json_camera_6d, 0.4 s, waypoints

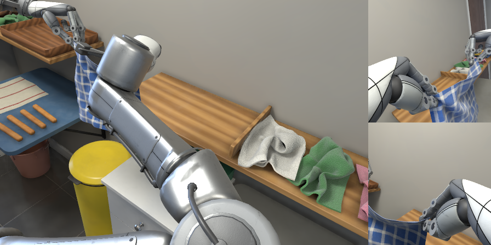R -123 -133 707, -27 32 91, 40 -82 41, 0, tips 18 44 133, 27 52 135, 6 47 134, -12 47 60. L -302 -223 804, 44 85 28, -88 47 -5, 0, tips 18 -45 135, 28 -54 136, 8 -52 136, -11 -47 60. Base. Camera 1637, 7 -80 -60
{"right": {"position": [-0.123, -0.133, 0.707], "rotation": [-0.877, -0.472, -0.096, 0.396, -0.821, 0.411], "gripper": 0.000, "thumb": [0.018, 0.044, 0.133], "index": [0.027, 0.052, 0.135], "middle": [0.006, 0.047, 0.134], "ring": [-0.012, 0.047, 0.060]}, "left": {"position": [-0.302, -0.223, 0.804], "rotation": [0.176, 0.225, -0.958, -0.882, 0.468, -0.052], "gripper": 0.000, "thumb": [0.018, -0.045, 0.135], "index": [0.028, -0.054, 0.136], "middle": [0.008, -0.052, 0.136], "ring": [-0.011, -0.047, 0.060]}, "base": [0.000, 0.000, 0.000]}

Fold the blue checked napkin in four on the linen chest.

{"right": {"position": [-0.124, -0.133, 0.707], "rotation": [-0.877, -0.472, -0.096, 0.397, -0.821, 0.411], "gripper": 0.000, "thumb": [0.019, 0.063, 0.126], "index": [0.023, 0.042, 0.131], "middle": [0.005, 0.041, 0.130], "ring": [-0.012, 0.047, 0.060]}, "left": {"position": [-0.302, -0.223, 0.804], "rotation": [0.176, 0.225, -0.958, -0.882, 0.468, -0.052], "gripper": 0.000, "thumb": [0.020, -0.068, 0.126], "index": [0.022, -0.040, 0.130], "middle": [0.005, -0.041, 0.129], "ring": [-0.011, -0.047, 0.060]}, "base": [0.000, 0.000, 0.000]}
